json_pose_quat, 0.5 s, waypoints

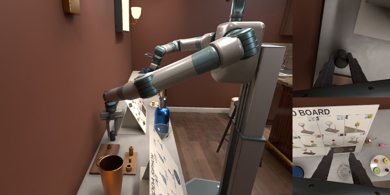R 559 -258 291, 34 -1 -94, -4 -100 0, 43. L 711 131 42, 0 0 -100, -86 -51 0, 34. Base. Camera 320 1069 652, 17 -93 -34, -98 -19 2
{"right": {"position": [0.559, -0.258, 0.291], "rotation": [0.001, 0.985, -0.018, 0.173], "gripper": 0.043}, "left": {"position": [0.711, 0.131, 0.042], "rotation": [0.001, 0.868, -0.497, 0.000], "gripper": 0.034}, "base": [0.000, 0.000, 0.000]}

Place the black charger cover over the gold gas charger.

{"left": {"position": [0.700, 0.131, 0.115], "rotation": [-0.001, 0.881, -0.473, 0.000], "gripper": 0.000}}
